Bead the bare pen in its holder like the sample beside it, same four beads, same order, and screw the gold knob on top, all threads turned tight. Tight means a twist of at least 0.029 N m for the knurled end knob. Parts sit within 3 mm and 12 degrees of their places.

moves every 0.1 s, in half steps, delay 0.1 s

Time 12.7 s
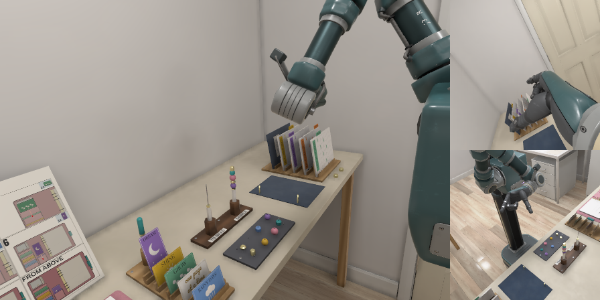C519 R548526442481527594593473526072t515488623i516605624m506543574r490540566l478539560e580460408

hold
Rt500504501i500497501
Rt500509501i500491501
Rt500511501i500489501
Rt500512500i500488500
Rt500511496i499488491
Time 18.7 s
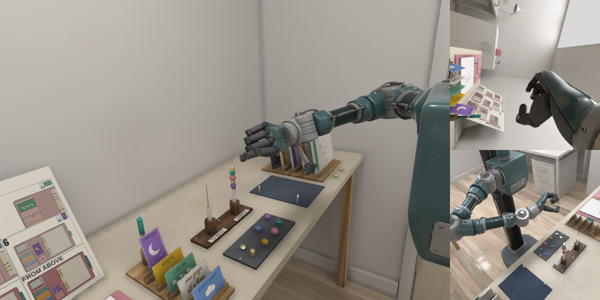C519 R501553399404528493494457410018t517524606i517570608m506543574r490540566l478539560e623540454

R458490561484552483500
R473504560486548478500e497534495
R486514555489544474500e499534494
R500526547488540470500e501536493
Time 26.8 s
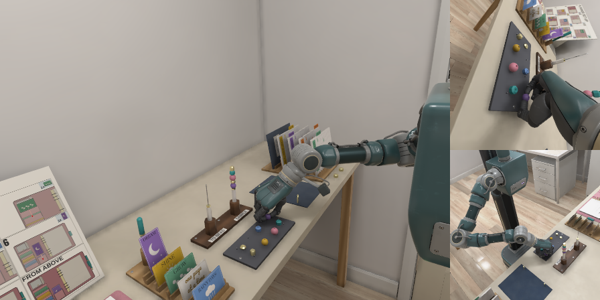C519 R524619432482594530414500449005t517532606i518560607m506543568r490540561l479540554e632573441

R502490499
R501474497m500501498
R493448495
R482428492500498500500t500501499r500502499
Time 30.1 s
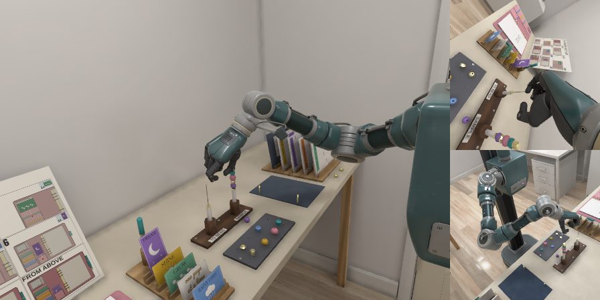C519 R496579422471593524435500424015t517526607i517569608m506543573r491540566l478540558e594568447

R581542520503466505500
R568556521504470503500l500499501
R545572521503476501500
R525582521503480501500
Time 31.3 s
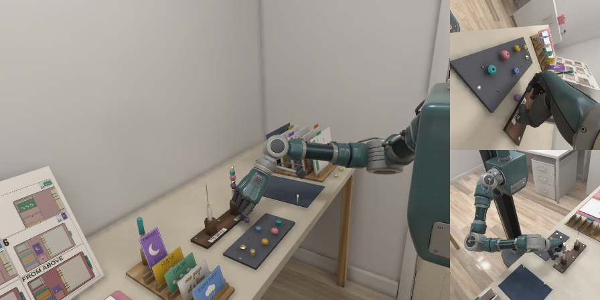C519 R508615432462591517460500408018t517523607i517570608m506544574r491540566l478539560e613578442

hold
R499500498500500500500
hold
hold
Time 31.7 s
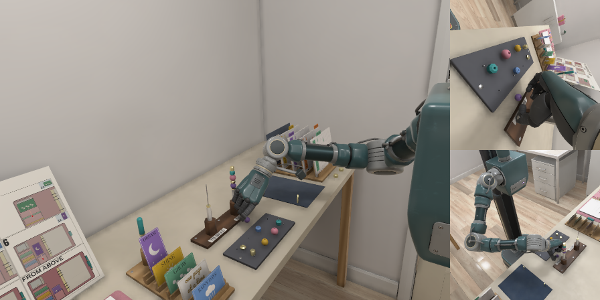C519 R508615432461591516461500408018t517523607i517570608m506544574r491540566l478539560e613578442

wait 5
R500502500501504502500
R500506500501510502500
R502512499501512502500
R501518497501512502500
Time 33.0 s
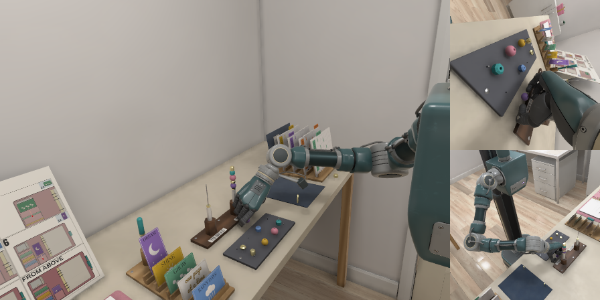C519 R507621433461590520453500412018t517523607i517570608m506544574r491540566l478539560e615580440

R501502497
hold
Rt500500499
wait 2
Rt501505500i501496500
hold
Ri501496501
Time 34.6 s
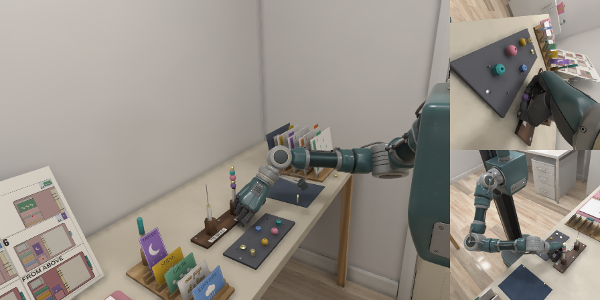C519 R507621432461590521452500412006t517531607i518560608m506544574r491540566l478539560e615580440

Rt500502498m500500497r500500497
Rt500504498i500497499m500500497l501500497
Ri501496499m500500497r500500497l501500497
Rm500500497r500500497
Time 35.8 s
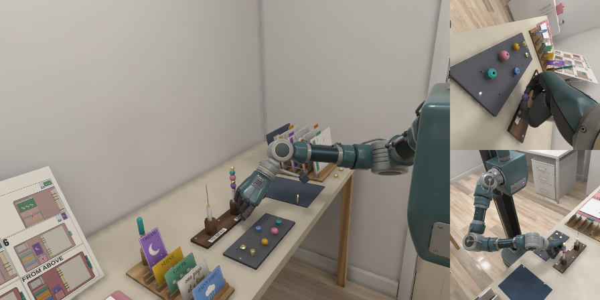C519 R508611431462590522451500413005t518532606i518561608m507544565r490541559l479540553e616577443

R494398476497510499500r500500501
R484398474497512499500
R467406472497514499500
R444420471497516499500
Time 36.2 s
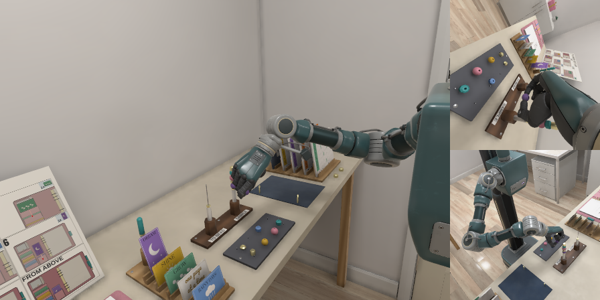C519 R506590427464590523444499417005t518532606i518561608m507544567r490542560l478540554e608571446

R425436470497516499500
R412450470497516499500
R416464474498514501500
R430476479500512500500
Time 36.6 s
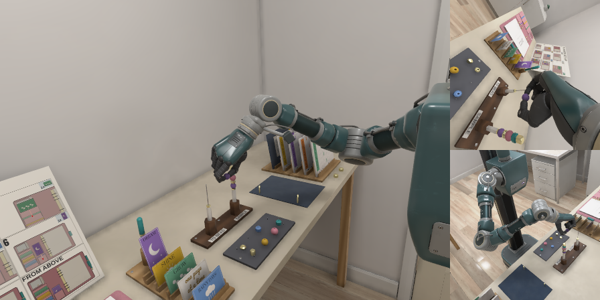C519 R490577421468591525435498424005t518532606i518561608m507544567r490542560l478540554e587569445

R451490485500510500500
R475506491t501500500m500500501r500500501
R491514496
R499510498
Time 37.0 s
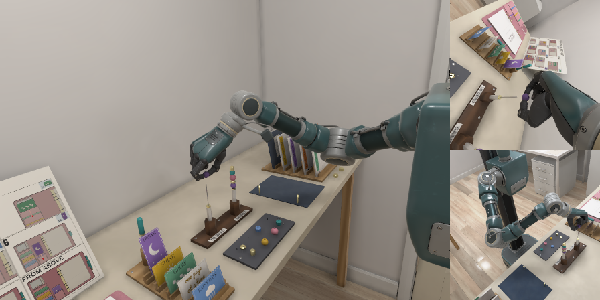C519 R481577419470591527431498428005t518532606i518561608m507544568r490542560l478540554e580569443

R499504498
hold
hold
hold
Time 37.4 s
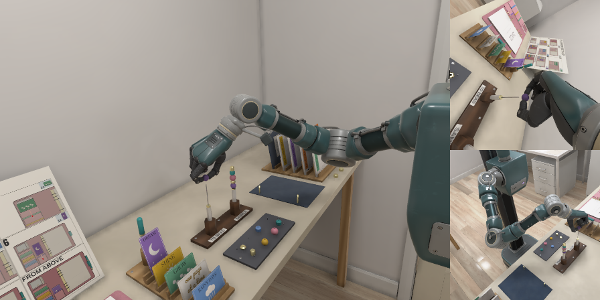C519 R481578419469591527431498428005t519532607i518560608m507544568r490542561l478540554e580569443

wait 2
R504502495
R506504494
R504506495
R501506497
R498506496
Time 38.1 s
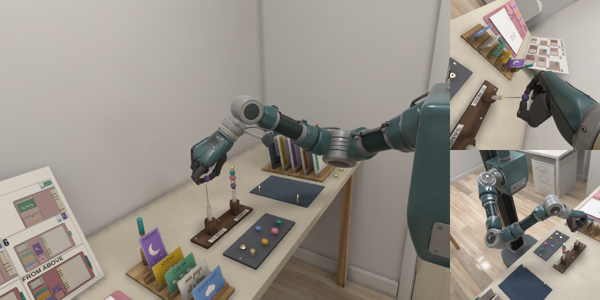C519 R482579419469591527431498428005t519532607i518560608m507544568r490542561l478540554e581570442

R498506496t499501499
R496506497
R496504497
R496502497
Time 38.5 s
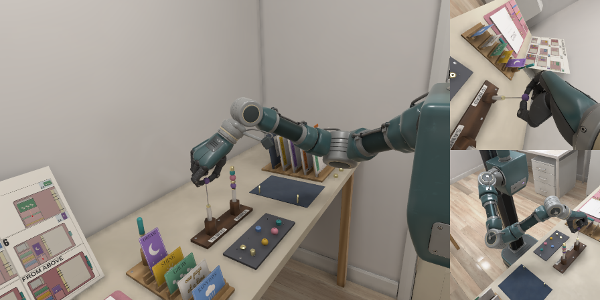C519 R481580419469591527431498428005t518532606i518560608m507544568r490542561l478540554e581570442

R497502499
R499502498
R501502497
hold
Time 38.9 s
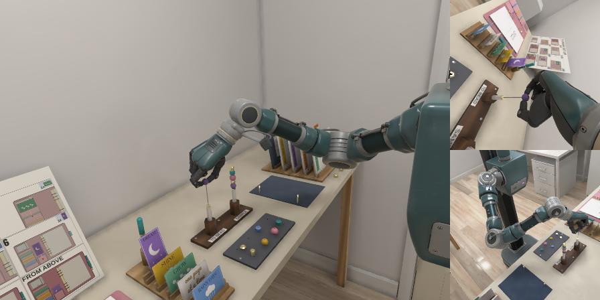C519 R480581419469591527431498428005t518532606i518560608m507544568r490542561l478540554e581570442

hold
R501500497
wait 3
R503504496
R503508496499500498500
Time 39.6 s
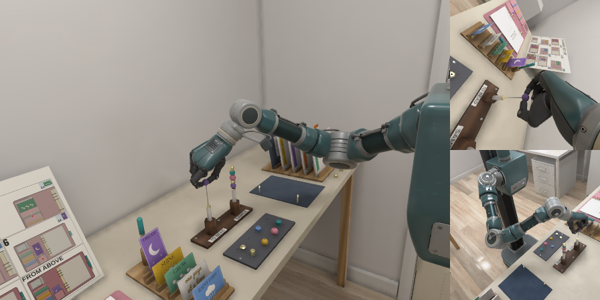C519 R481581419469591527431498428005t518532606i518560608m507544568r490542561l478540554e581571442

R503514496492500493500
R501518497485500485500
R499524498480500479500
R497526499476500476500
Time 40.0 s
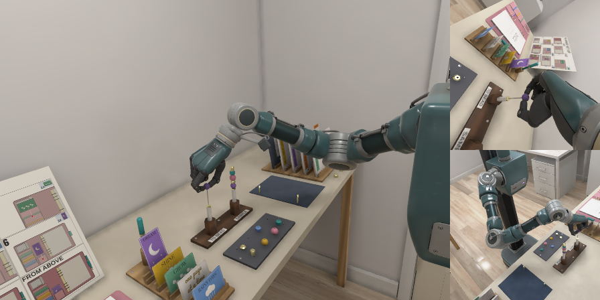C519 R481585418478596518430497428005t518532606i518560608m507544568r490542561l478540554e580571441

R499530498475500475500
R499534498478500476500
R499536498485500485500
R499532498
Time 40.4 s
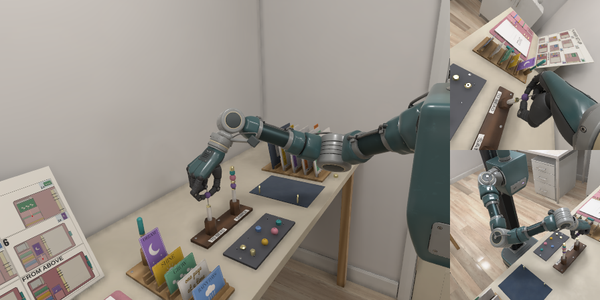C519 R481593418494600503430497429005t518532606i518560608m507544568r490542561l478540554e575572439

R503522496
R503514496
R501508497
R499504498
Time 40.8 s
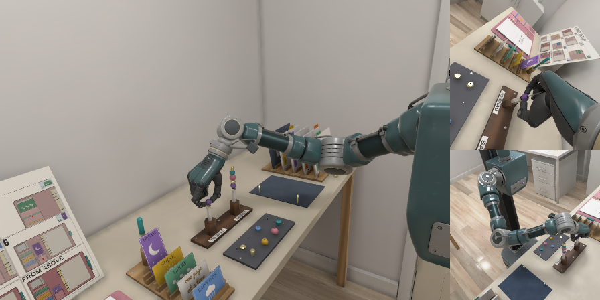C519 R482596418494600502430497429005t518532606i518560608m507544568r490542561l478540554e576573438

hold
hold
R501500497
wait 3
Ri500498499
Rt500500501i500499500
Rt500499500i500501500
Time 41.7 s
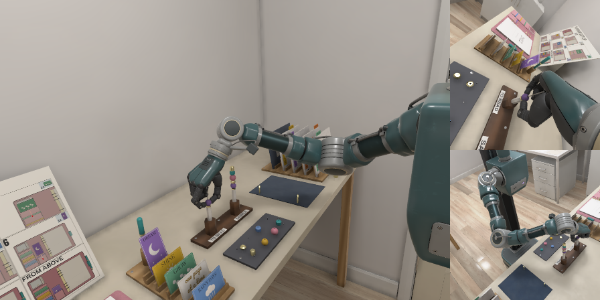C519 R482597418493600502430497429005t518532606i518561608m507544568r490542561l478540554e576573438

Rt500498500i500502500
Rt500497500i500503500
Rt500496500i500503500
Rt499493501i499508500m500500502r500500502l500500502
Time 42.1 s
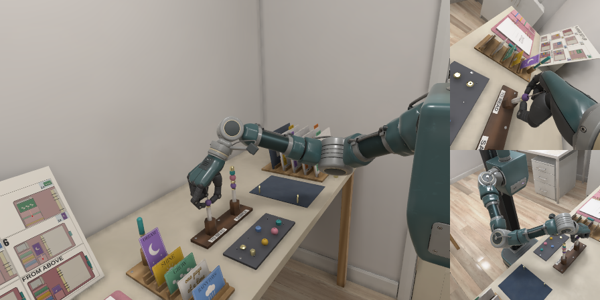C519 R482597418494600502430497429010t518529606i518564608m507544568r490542561l478540554e576573438

Rm500500504r500499503l500499504
Rt499497500m500500505r500498503
Rr500499503l501499503
hold
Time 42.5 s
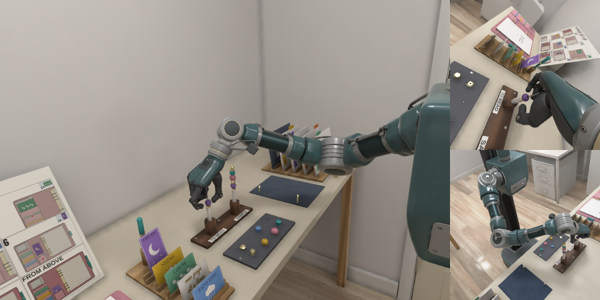C519 R482597418494600502430497429018t517524607i517570608m507544573r490540565l479539559e576573438

Rm500500501r500500502
Rl500500501
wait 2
R501484497
R501468497
R501448497
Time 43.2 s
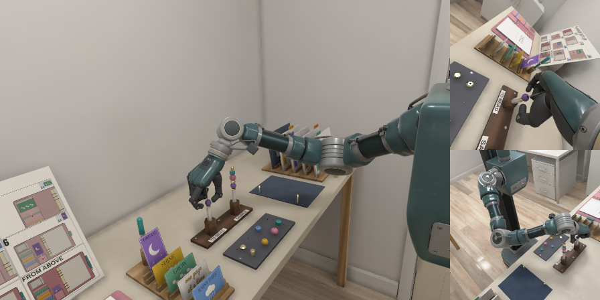C519 R482595418494600502430497429018t517524607i517570608m507544574r490540566l479539560e576572439

R501438497
R500432496
R502438495
R508460489502492499500
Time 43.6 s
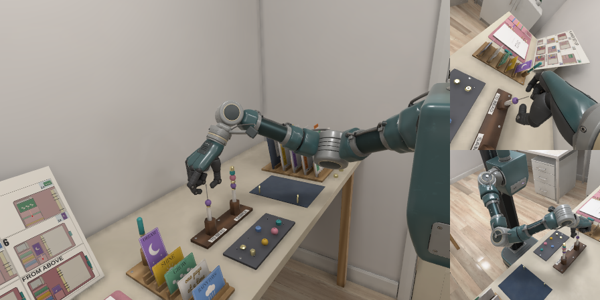C519 R481582418493600502430497429018t517524607i517570608m507544574r490540566l479539560e573566440

R517490484501484497500
R525516475501474497500
R531532470500468496500
R536540465500464496500
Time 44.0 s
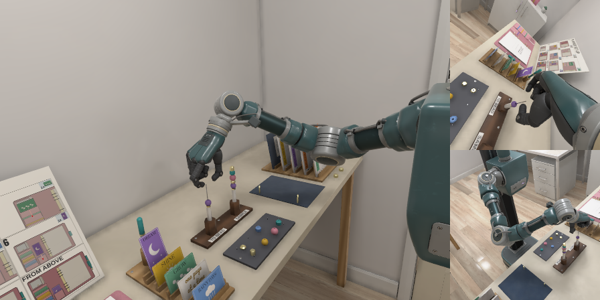C519 R485581414494600502441498420018t517524607i517570608m507544574r490540566l479539560e573567440

R536540465500462496500
R538540464501462497500
R536540465501464497500
R538542464500464496500
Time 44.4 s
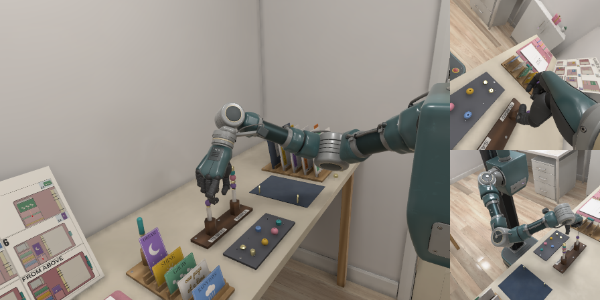C519 R493590407496600501464499407018t517524607i517570608m507544574r490540566l479539560e575572439

R536542465500462496500
R536546465500462496500
R534552466500464496500
R524564473501474497500
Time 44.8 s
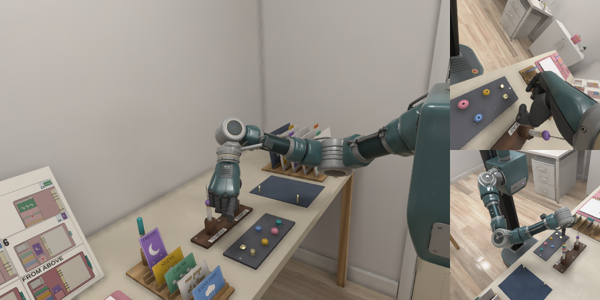C519 R501599401499600500491500400018t517524607i517570608m507544574r490540566l479539560e576576436

R516570483501484497500
R507556492
R503534496500498500500
R501518497
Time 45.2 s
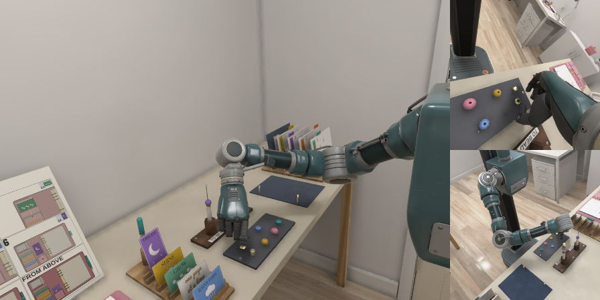C519 R504612398500600500501500400018t517524607i517570608m507544574r490540566l479539560e577580434

hold
R499502498
hold
hold
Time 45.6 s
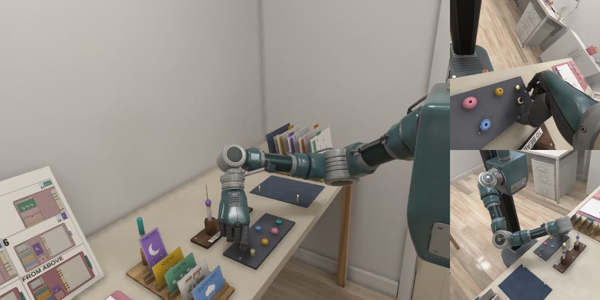C519 R504613398500600500501500400018t517524607i517570608m507544574r490540566l479539560e578580434

R501498497
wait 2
R499510498
R497524499
R499528498
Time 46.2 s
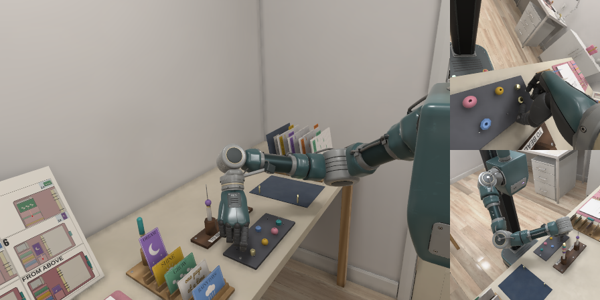C519 R504616398500600500501500400018t517524607i517570608m507544574r490540566l479539560e578581434

R501524497
R501516497
R499508498
R500504500
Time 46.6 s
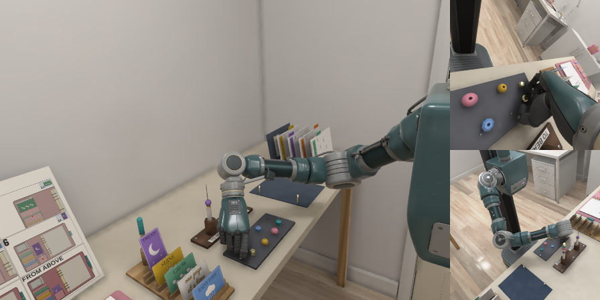C519 R504619398500600499501499400018t517524607i517570607m507544574r490540566l479539560e578582433

R500504500
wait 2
Rt500505500i500496501
hold
Ri500496501
Rt501502500i501496501
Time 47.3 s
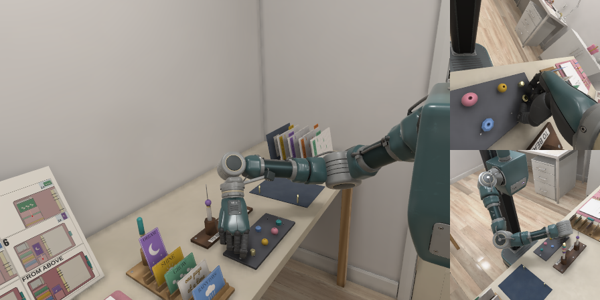C519 R504619398500600499501499400013t517528607i517567607m507544574r490540566l479539560e578582433

Ri501496501
Rt500501500i500496501
Rt500502500i500496501
Rt500503500i500496501
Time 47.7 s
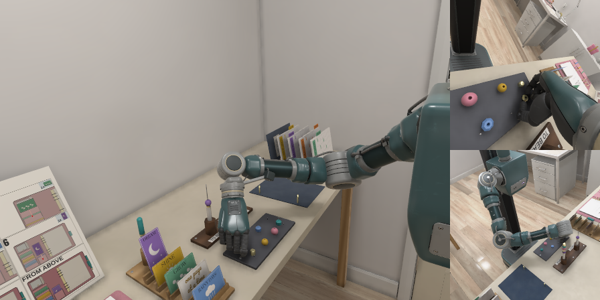C519 R504619398500600499501499400008t517530607i518562607m507544574r490540566l479539560e578582433

Rt500504500i500495501
Rt500504500
Rt500500499i500499499
Rt501505497i501495497m500500498r500501498l500500498
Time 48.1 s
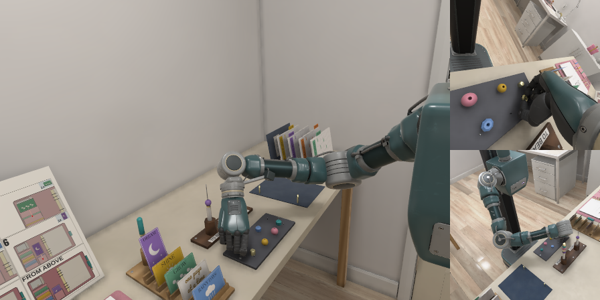C519 R504619398500600499501499400004t517532607i518559608m507544574r490540566l479539560e578582433

Rt501509495i502491495m500500497r500500497l501500497
Rt502511495i502490495m500500497
Ri502490496m500500497r500500497l501501497
Rt501510496m500500497r500500497
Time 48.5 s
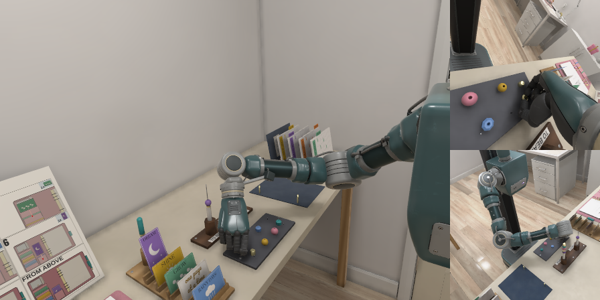C519 R503619398500600499501499400002t518534605i519558607m507544571r490540563l479539557e578582433

Rm500500497l501500498
Ri501489495m500500497r500500497l500500498
hold
R501496497m500500497r500501497l500500498
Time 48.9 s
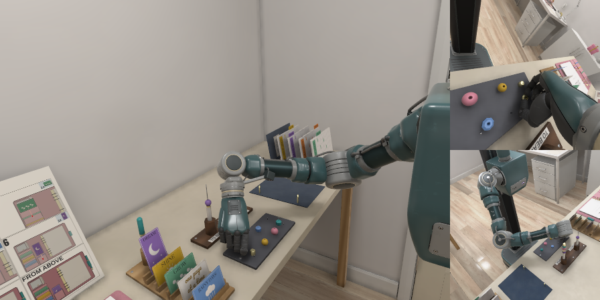C519 R504619398500600500501500400002t517534606i518558607m507544567r490540559l479540554e578582433

R501484497
R498462501502504499500i502490495m500500497r500501498l500501498e495482512
R496436505502510499500e492472518
R489420508504518498500
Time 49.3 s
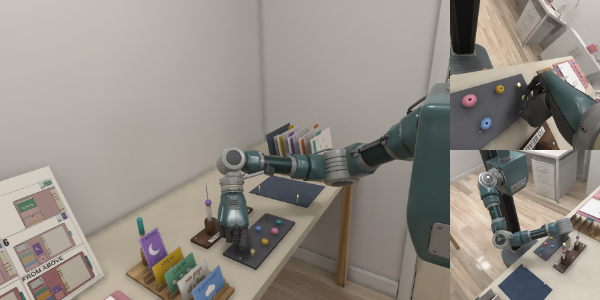C519 R503612399500600500498500400002t517534606i518557607m507544564r491541557l479540552e577579435

R482414514505528497500m500501499r499501499l500501499
R479414516505534497500
R478414518505536497500
R478414518508536498500
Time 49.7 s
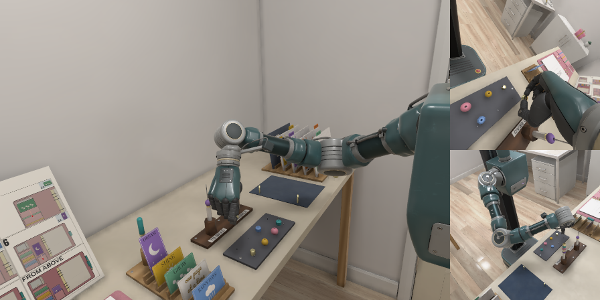C519 R499594402503600504476504403002t517534606i519557607m507545563r490542556l478541551e574572438

R478412518508536498500
R477418517505534497500
R475426520505534497500
R472442524505536497500
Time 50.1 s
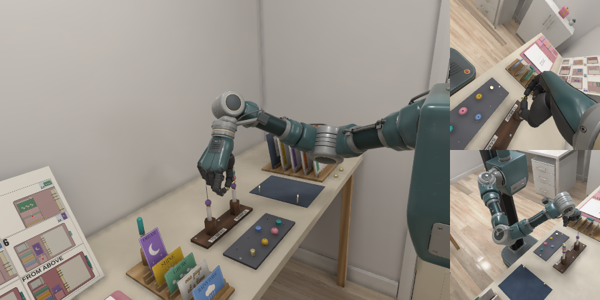C519 R494577407507599508452510413002t517534606i519557607m507545563r490542556l478541551e569563441

R468458529508536498500
R464474530508534498500
R461488532506534499500
R464500530505532497500
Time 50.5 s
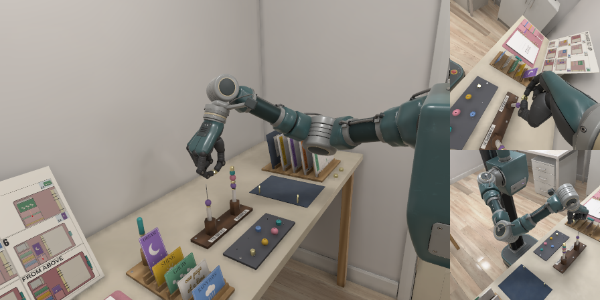C519 R486571414511599510432515428002t517534606i519557607m507545563r490542556l478541551e566557441

R471510527505526497500
R482512517504516500500
R491516505
R499514498
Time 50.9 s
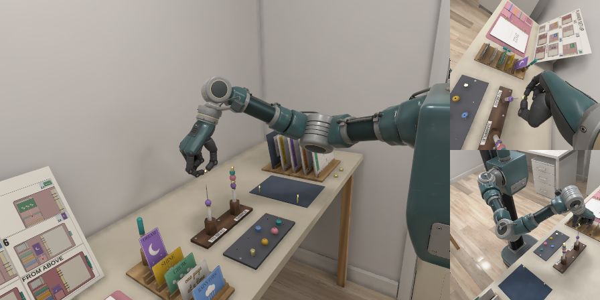C519 R482573418514598511423517438002t517534606i519557607m507545563r490542556l478541551e564556440

R501510497
hold
hold
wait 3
Rt502511494r500501499
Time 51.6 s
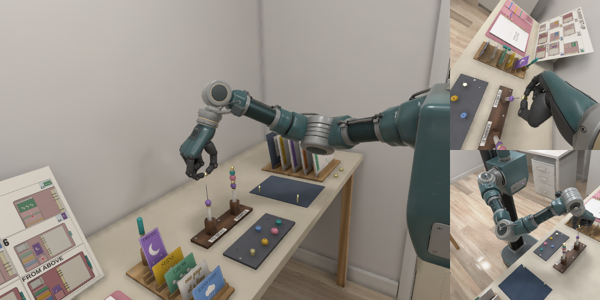C519 R482575418513598511423517438002t517534606i519557607m507545563r490542556l478541551e565557440

hold
hold
R502508495
R502516495
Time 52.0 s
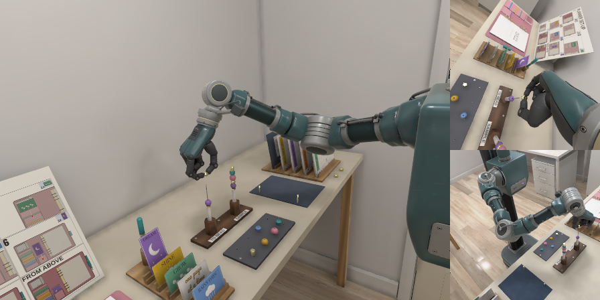C519 R482575418513598511423517438002t518534607i519557607m507545563r490543556l478541551e565557440

R502522495
R502522495
R500516496
R499508498
